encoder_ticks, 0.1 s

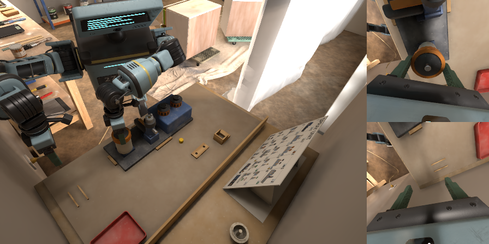R joints 145 42 -104 75 -72 100 111, 577 -315 234, 1 0 -100, 98 20 0, 83. L joints 142 -8 -109 68 121 -80 158, 504 -95 148, 1 0 -100, 100 -2 1, 78. Torso joints 394. Base. Camera 1095 -101 835, -61 30 -74, 39 92 5
3696,2524,870,2904,1226,3182,3313,83,3667,1961,809,2818,3423,1132,3842,78,394,0,0,2048

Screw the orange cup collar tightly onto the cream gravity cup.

3696,2524,870,2903,1226,3182,3313,83,3664,1961,807,2820,3421,1135,3843,93,394,0,0,2048
